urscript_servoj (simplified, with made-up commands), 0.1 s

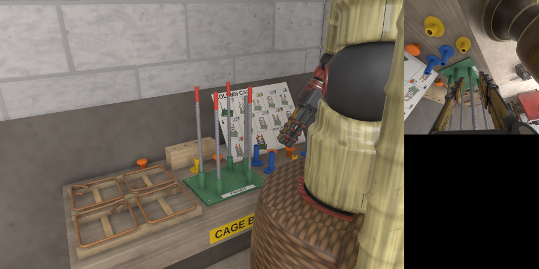R joints 72 8 49 92 37 54 -140, 289 -358 174, 38 39 -84, -65 76 6, 38. Torso joints 223. Base. Camera -25 480 518, 58 -74 -35, -80 -60 -5
servoj([1.2541, 0.1381, 0.8549, 1.6117, 0.6423, 0.9354, -2.4424])
rq_move(182)
set_torso([0.223])
set_base([0.000, 0.000, 0.0000])

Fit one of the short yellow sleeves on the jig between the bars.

servoj([1.2879, 0.2753, 0.8952, 1.4939, 0.6710, 0.9142, -2.5905])
set_base([0.000, 0.000, -0.0001])
